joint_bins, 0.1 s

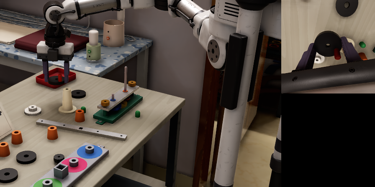R joints 25 102 -102 87 -77 79 108, 786 173 86, 0 1 -100, -75 -66 0, 55. Torso joints 622. Base. Camera -397 1015 716, 62 -66 -43, -71 -70 4

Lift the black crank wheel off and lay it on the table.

127 123 124 127 124 124 128 104 128 128 128 128
